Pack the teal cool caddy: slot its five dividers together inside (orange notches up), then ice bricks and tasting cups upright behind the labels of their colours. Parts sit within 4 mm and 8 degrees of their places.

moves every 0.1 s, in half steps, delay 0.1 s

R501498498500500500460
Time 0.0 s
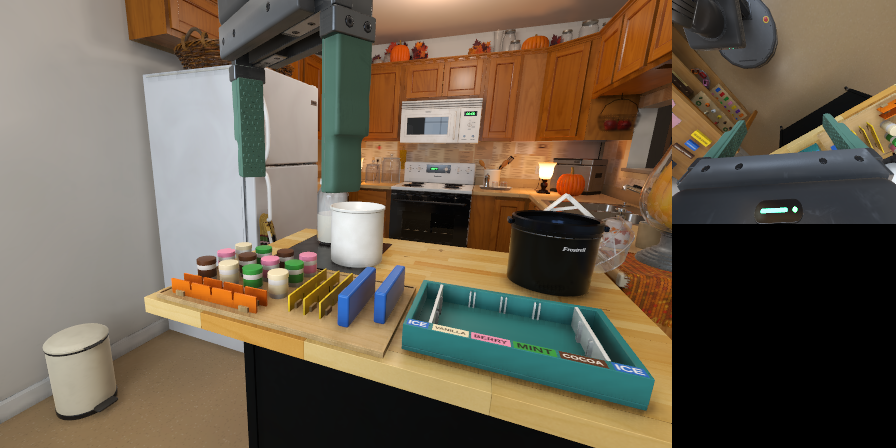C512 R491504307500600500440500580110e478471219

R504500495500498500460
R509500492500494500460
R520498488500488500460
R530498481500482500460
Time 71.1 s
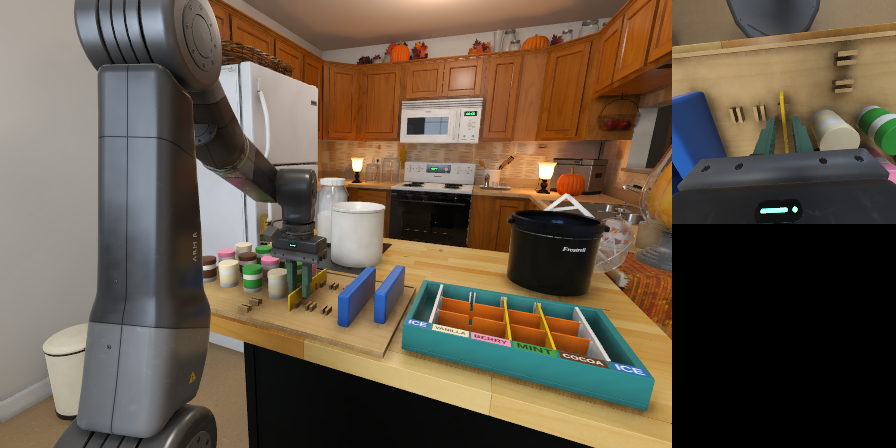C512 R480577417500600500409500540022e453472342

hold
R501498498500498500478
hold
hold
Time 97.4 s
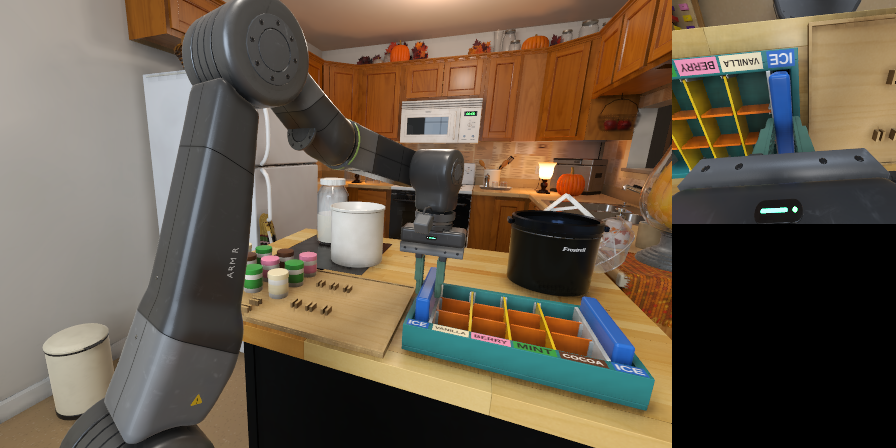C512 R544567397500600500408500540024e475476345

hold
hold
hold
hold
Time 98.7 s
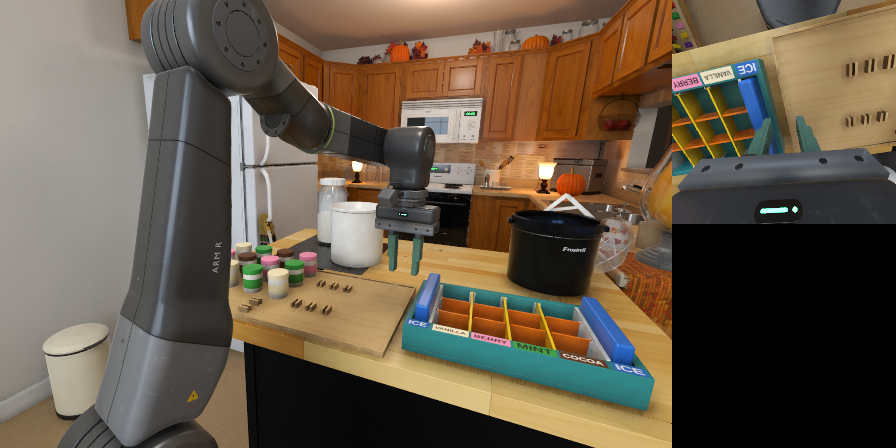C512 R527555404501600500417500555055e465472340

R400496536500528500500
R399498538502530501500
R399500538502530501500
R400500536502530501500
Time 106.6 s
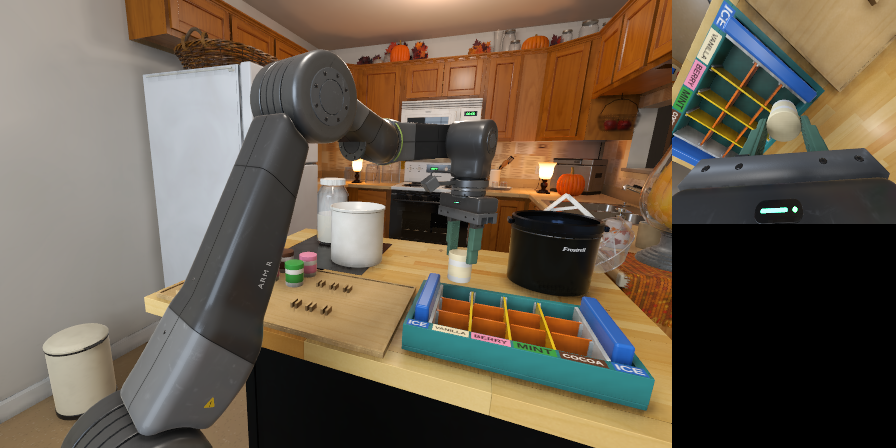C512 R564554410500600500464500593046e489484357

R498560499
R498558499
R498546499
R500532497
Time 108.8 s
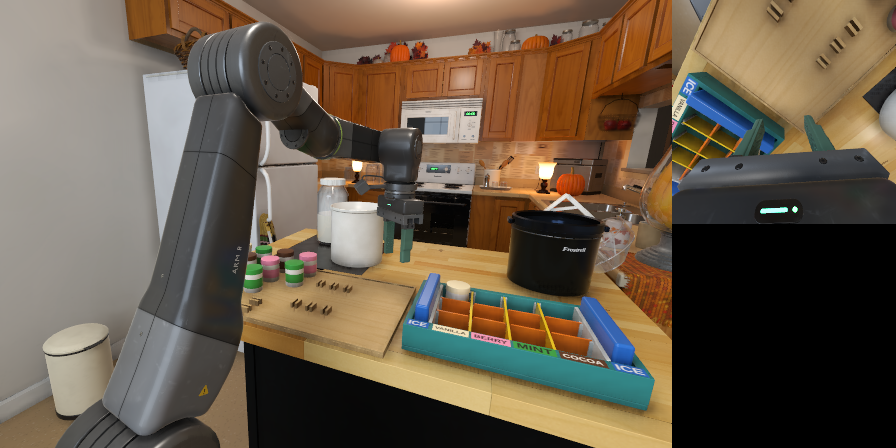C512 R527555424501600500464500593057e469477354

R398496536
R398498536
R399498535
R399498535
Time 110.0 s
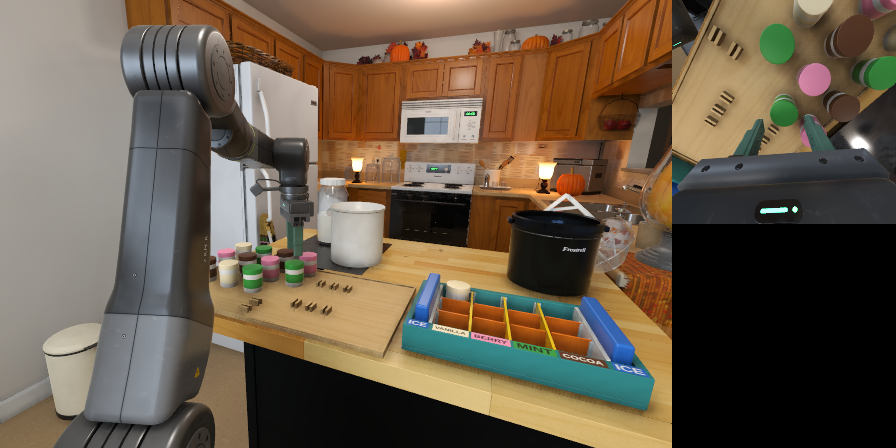C512 R474561444500600500464500593057e452477357

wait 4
R501498498
hold
R502500497
hold
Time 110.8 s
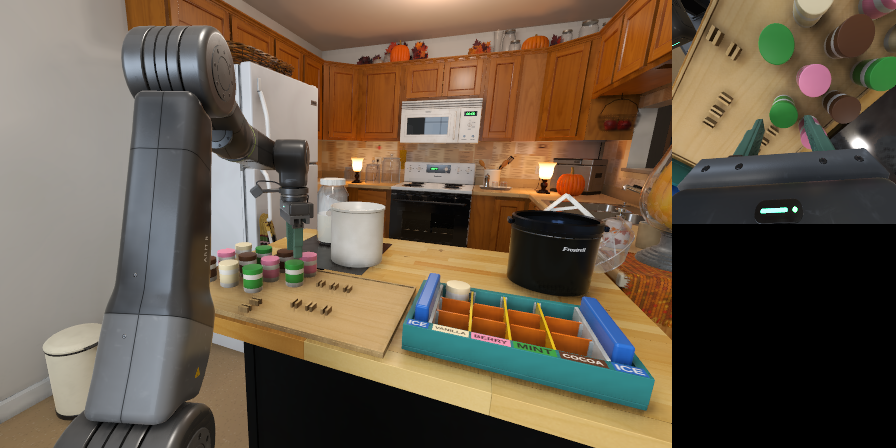C512 R474561444500600500464500593057e453477357

hold
R500506497
R500516497
R497530498
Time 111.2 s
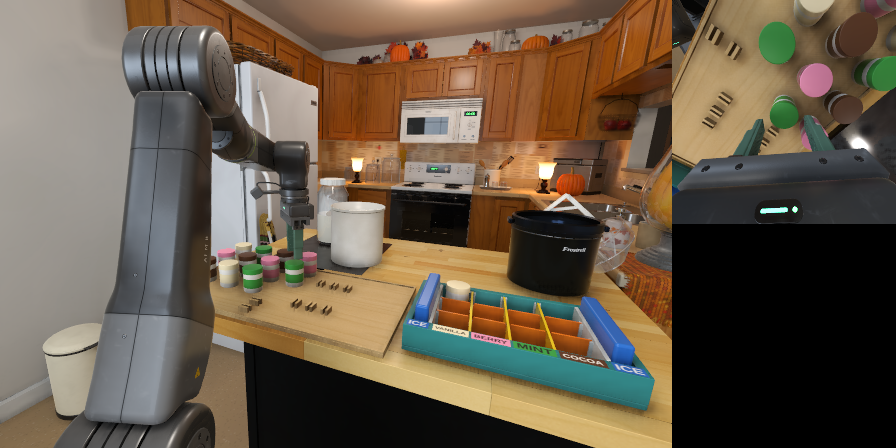C512 R474562444500600500464500593057e453477357

R498536496
R500532497
R501520498
R501510498
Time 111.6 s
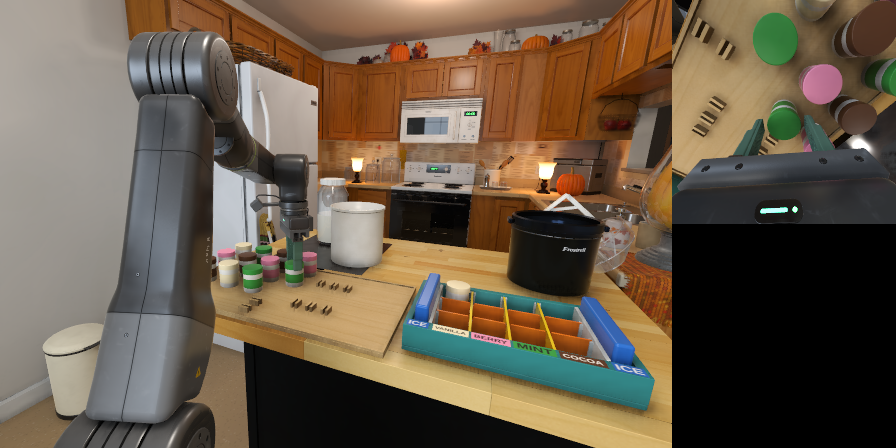C512 R474570444500600500464500593057e453478360

hold
hold
R500498497500500500486
hold
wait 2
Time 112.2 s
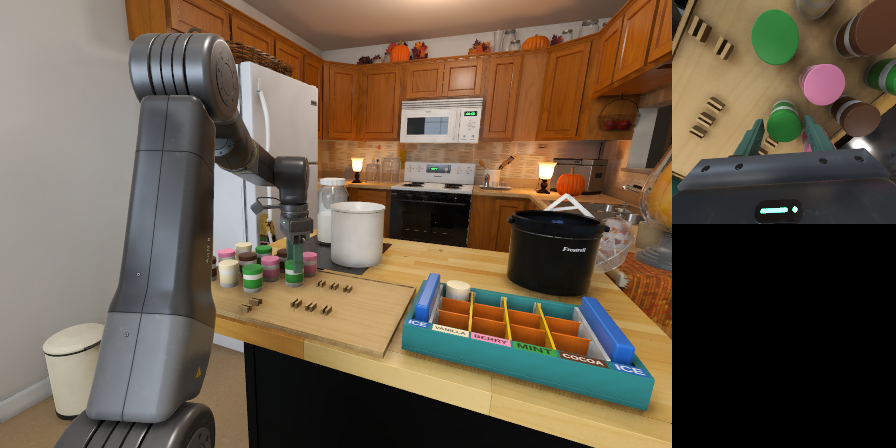C512 R474570444500600500464500593057e453478360

hold
hold
R500486497
R500470497
R500444497
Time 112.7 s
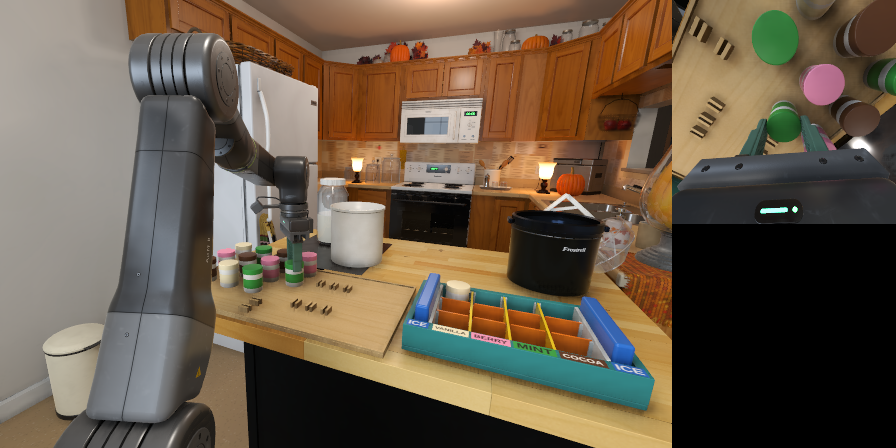C512 R474569444500600500464500593046e453478360

R502422497
R513408493
R531410486
R564438474
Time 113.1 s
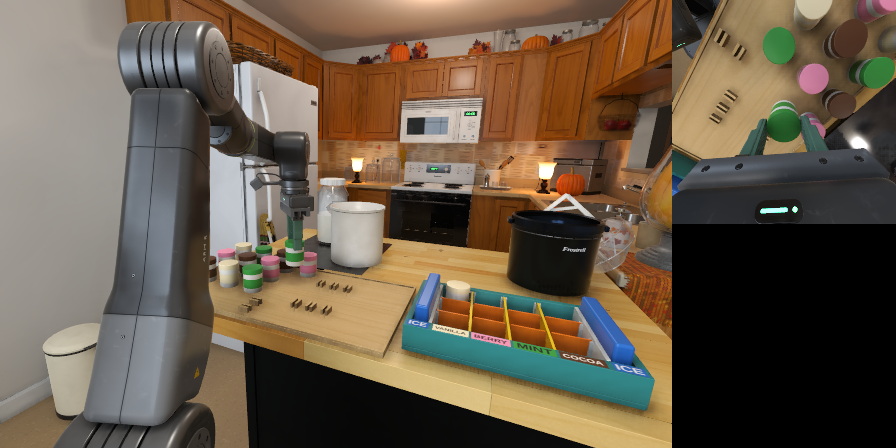C512 R476551443500600500464500593046e453475354

R591468462
R603488459
R603494459
R603498459
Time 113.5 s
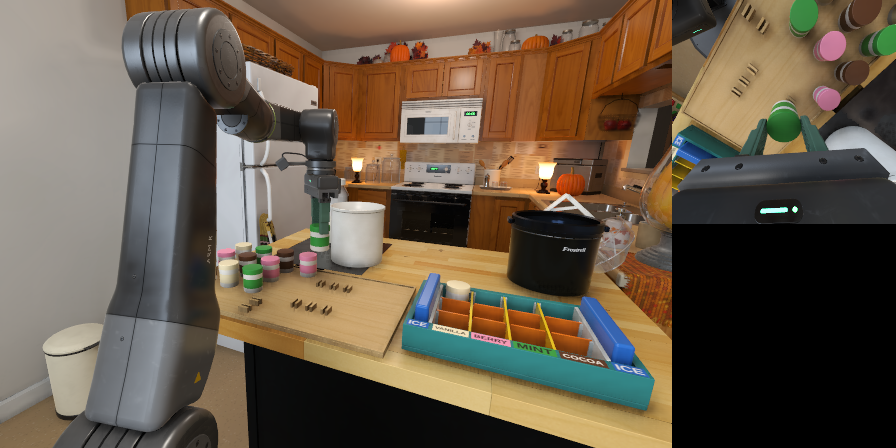C512 R496545435500600500464500593046e459475351

R605498458
R605498458
R603500456
R603500456
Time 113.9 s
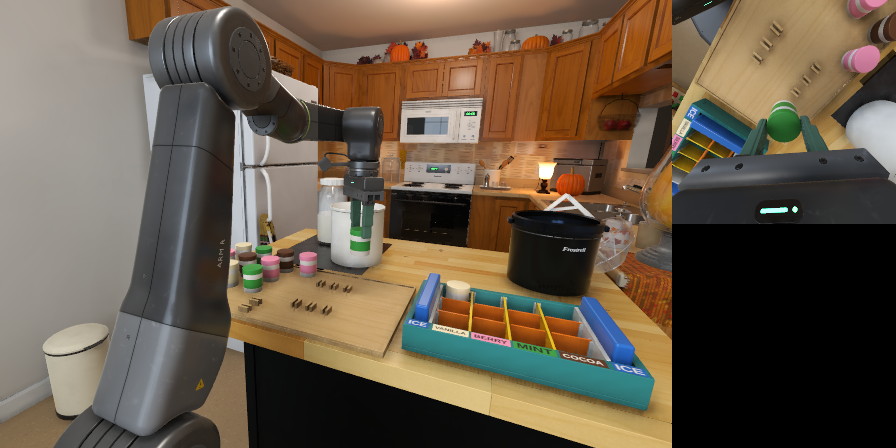C512 R519545426500600500464500593046e467476351

R602498458
R603498459501500498500
R603498459
R602498458
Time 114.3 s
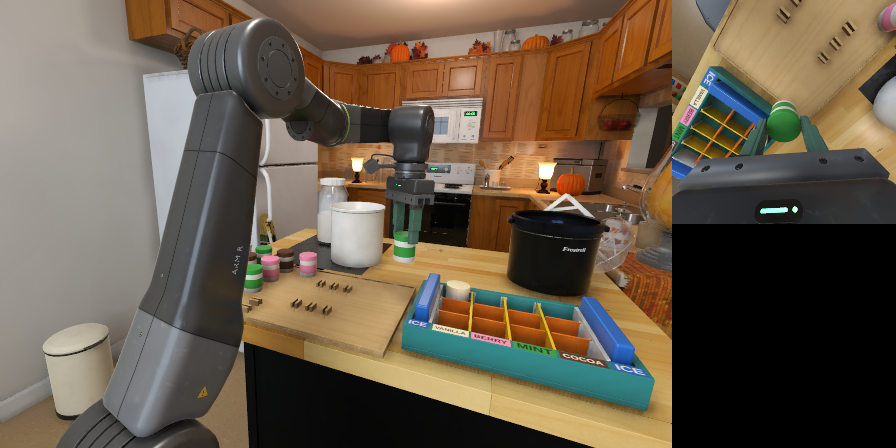C512 R543545417500600501464499593046e477479353

R602498458
R602498458
R602498458
R602502458
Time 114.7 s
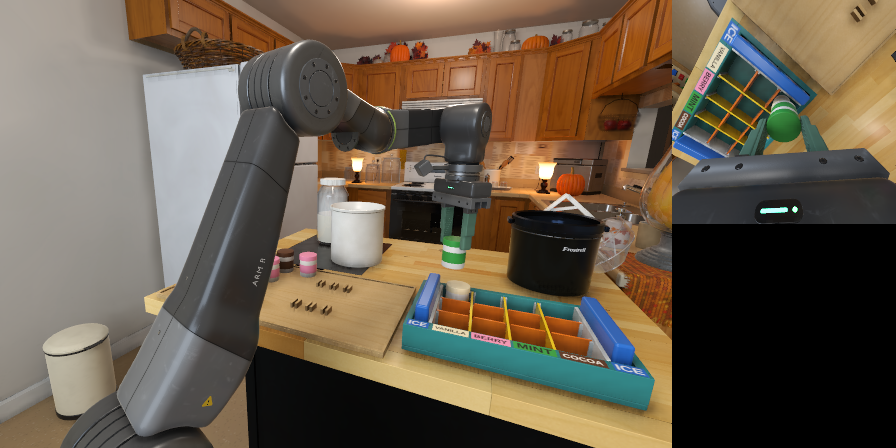C512 R566545408500600500464499593046e491485356

R601506459
R590512464
R575520470
R546524480
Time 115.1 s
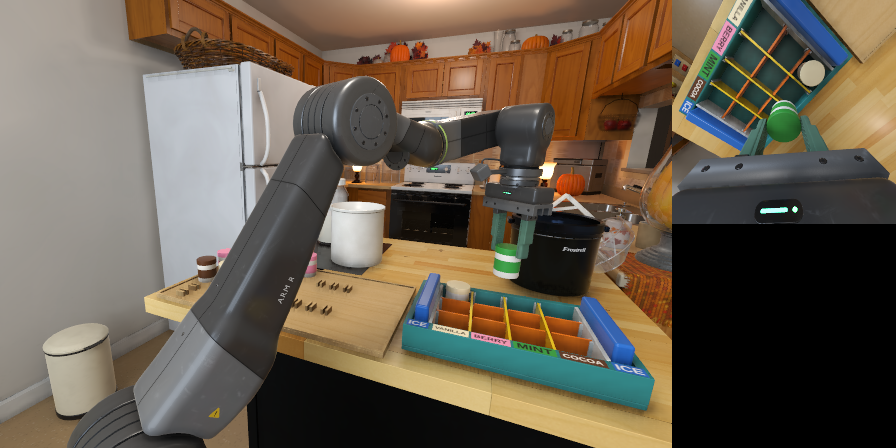C512 R587547400500600500464500593046e506494358

R519522492
R502510497
hold
hold
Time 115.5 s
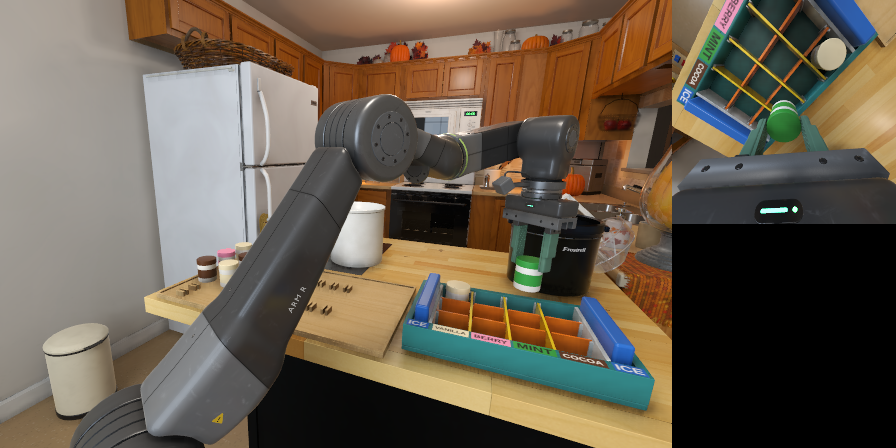C512 R592551398500600500464500593046e507495358

hold
hold
hold
R496498502
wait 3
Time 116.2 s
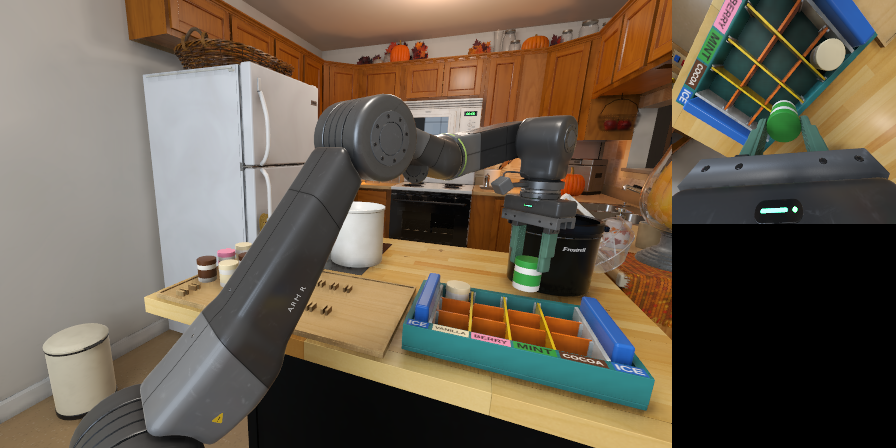C512 R591551398500600500464500593046e507495359

R497510498
R497524498
R498544499
R498560499
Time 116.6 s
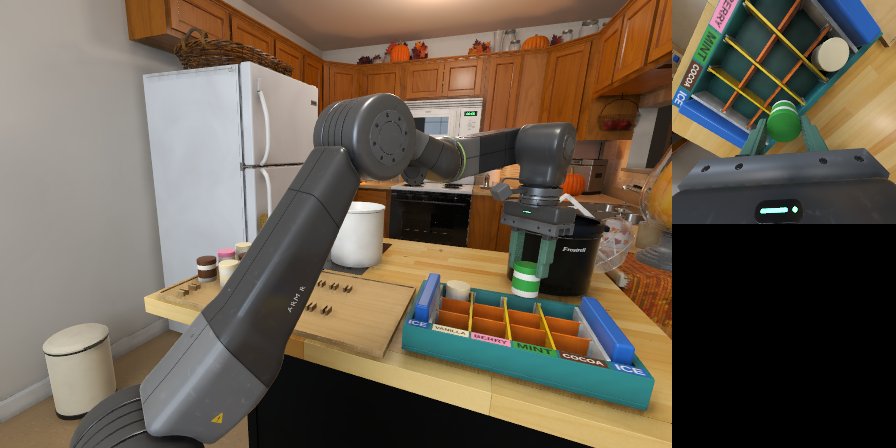C512 R591555398500600500464500593046e507495358

R498560499
R498548499
R498532499
R498520499500500500511
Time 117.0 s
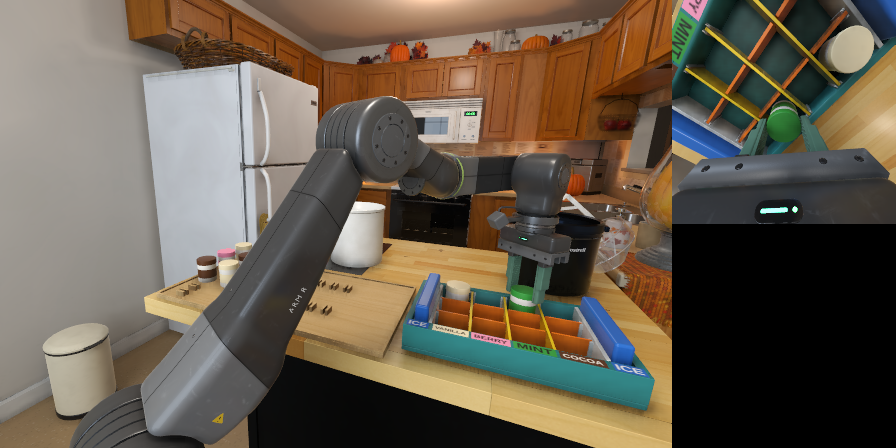C512 R591568398500600500464500593046e508496359

R498510499
hold
hold
hold
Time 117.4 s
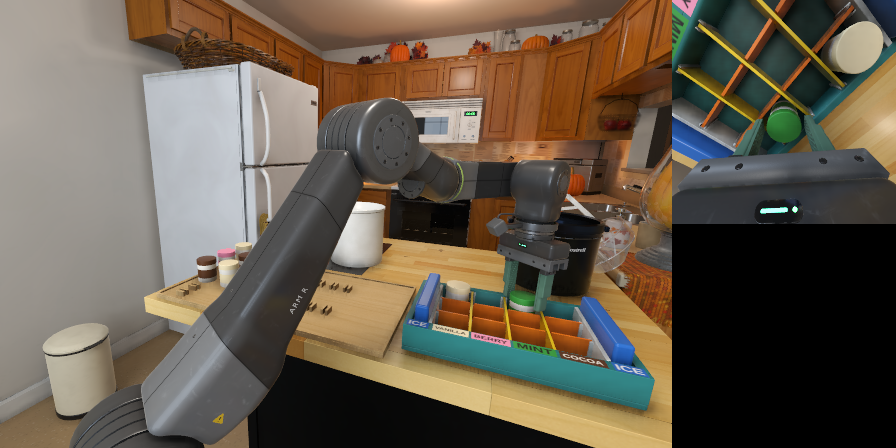C512 R591570398500600500464500593057e508496359

hold
R497486500
R497472500
R493452502
R482440506
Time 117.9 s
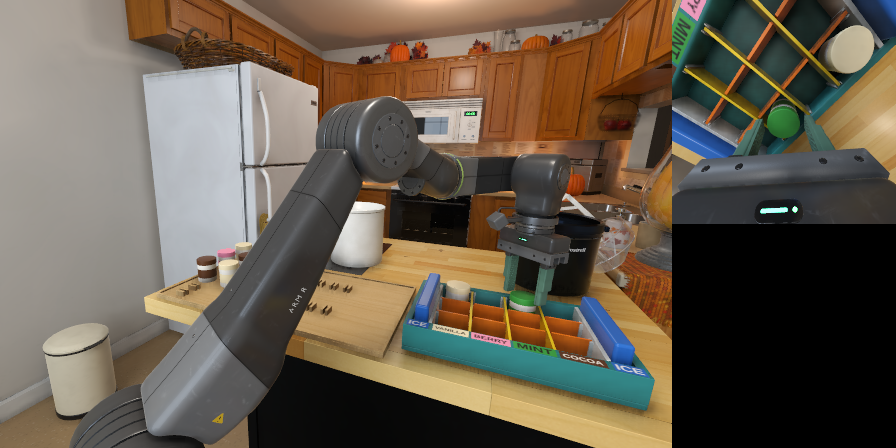C512 R591566398500600500464500593057e508496359

R454448523
R425464540
R410480549
R408490550
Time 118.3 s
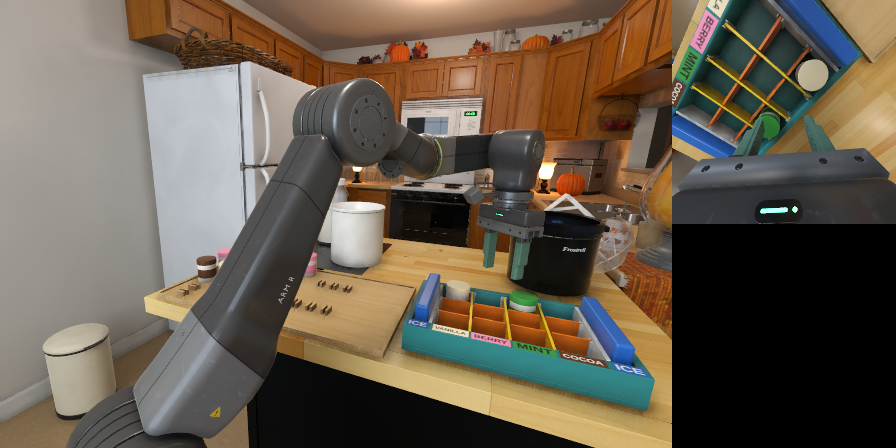C512 R579556405500600500464500593057e501491359

R408496550
R406498551
R408498550
R409498551
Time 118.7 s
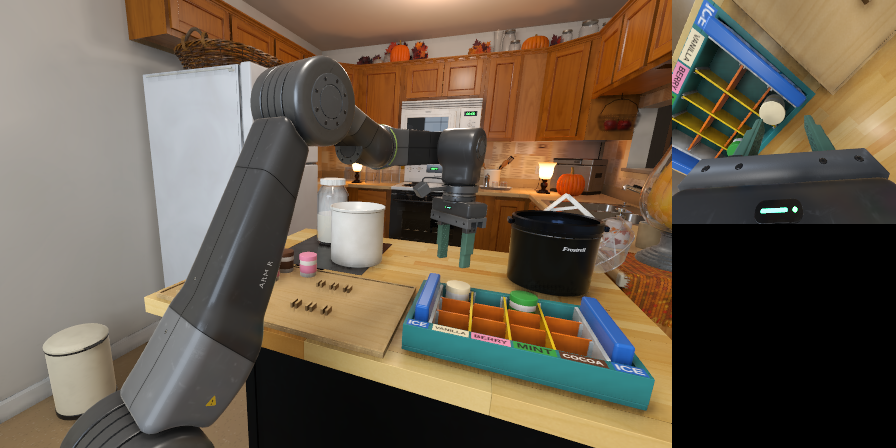C512 R556555418501600500464500593057e485484359

R408498550
R408498550
R408496550
R409498551
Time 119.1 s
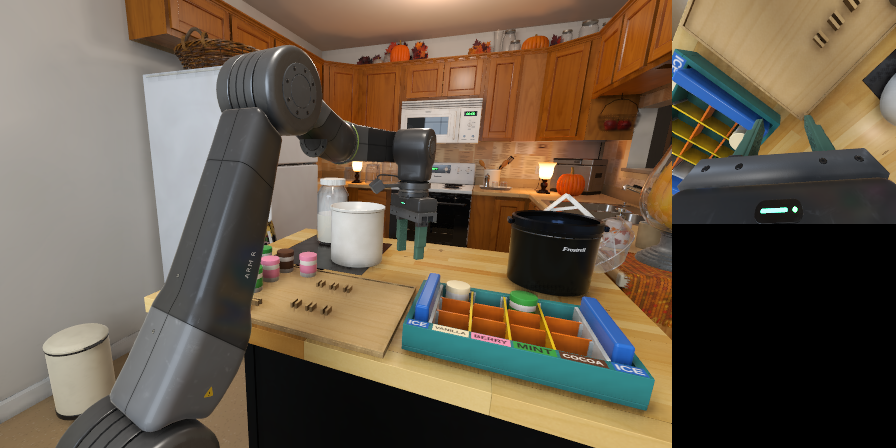C512 R539555428501600500464500593057e478482360

R410498549
R409498548
R409498548
R409498548
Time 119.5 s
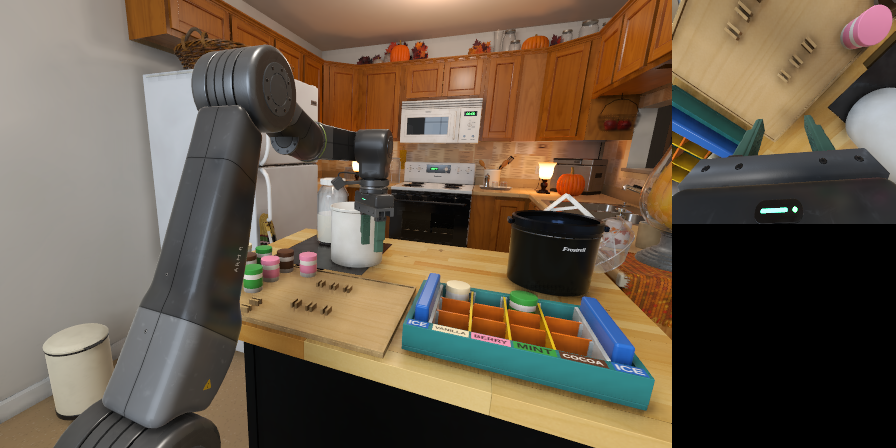C512 R516555441501600500464500593057e468481363

R409498548
R409498548
R409502548
R412504548
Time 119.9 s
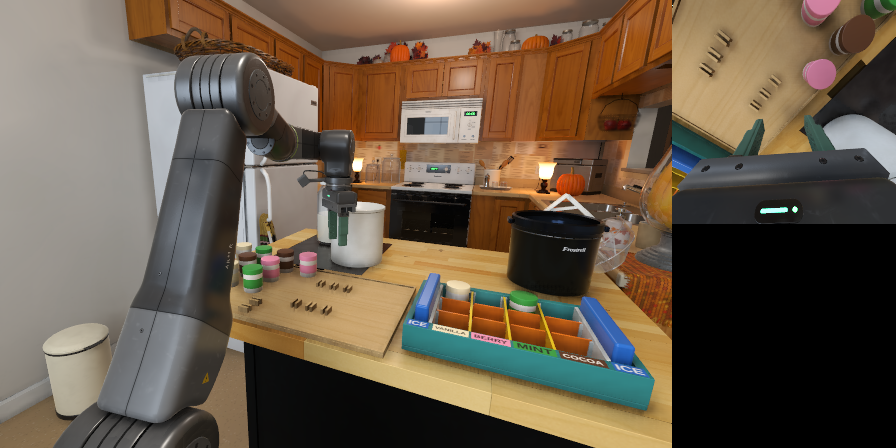C512 R496555453501600500464500593057e461482368

R424512542
R438522533
R462522519
R482518506
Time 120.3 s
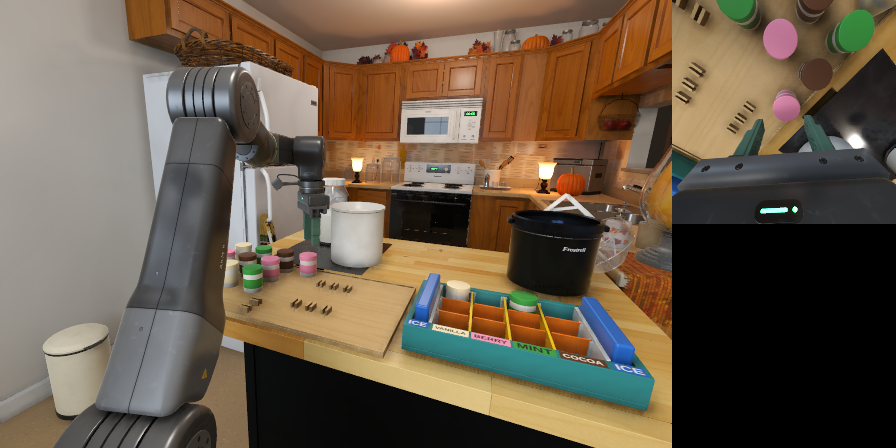C512 R482559461500600500464500593057e456484373

R496510499
hold
hold
R500498497
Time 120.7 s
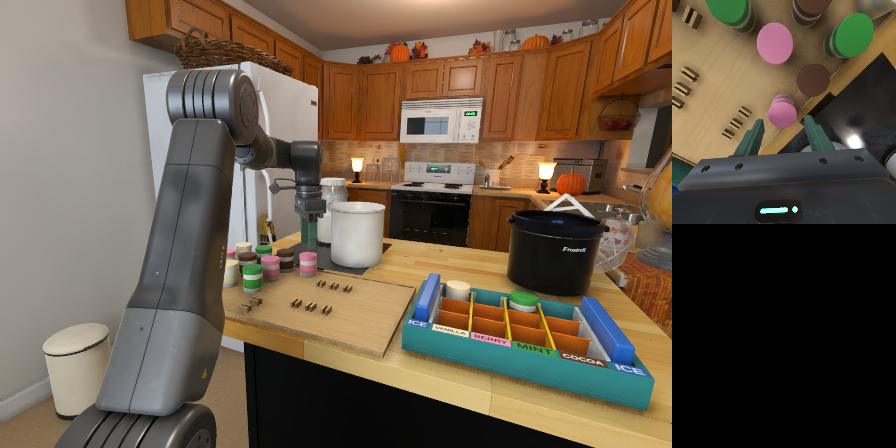C512 R481561461500600500464500593057e456484373

hold
hold
R501498496
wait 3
R501506496
R499518494
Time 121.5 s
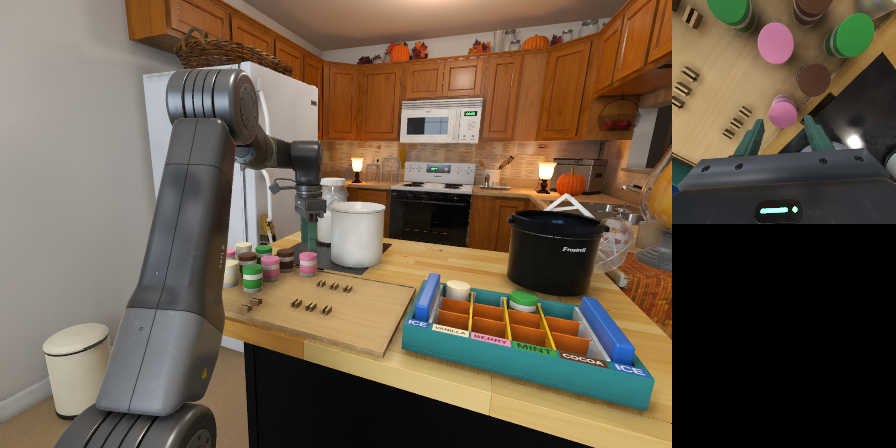C512 R482561461500600501464500593057e456484373

R499530494
R498536496
R500532497
R500520497
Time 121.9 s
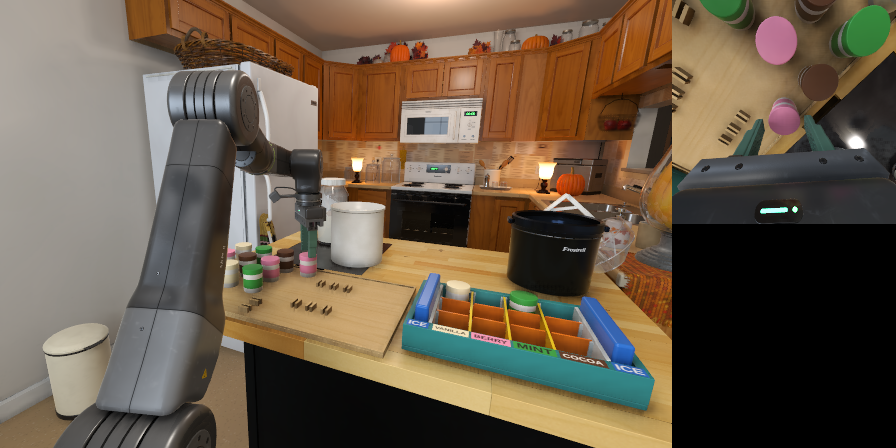C512 R481567460500600500464500593057e456485374

R500510497
hold
hold
R500498497500500500486
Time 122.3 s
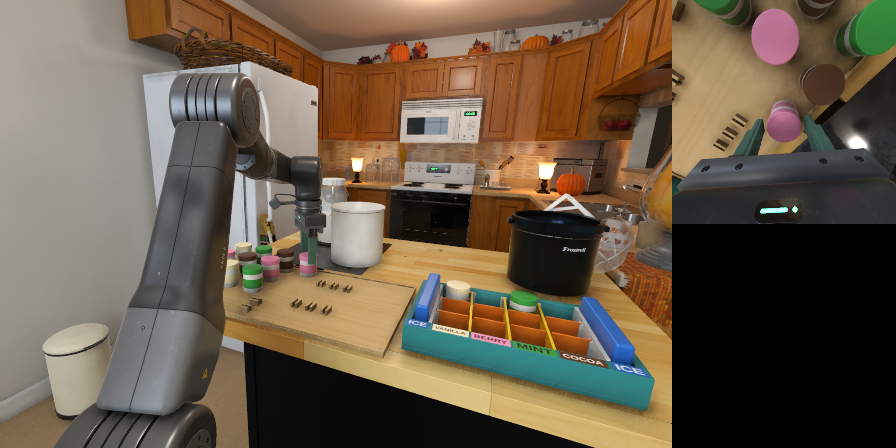C512 R481570460500600500464500593057e456485375

hold
hold
hold
hold
hold
hold
R500498497500500500497
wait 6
R500486497
R500470497
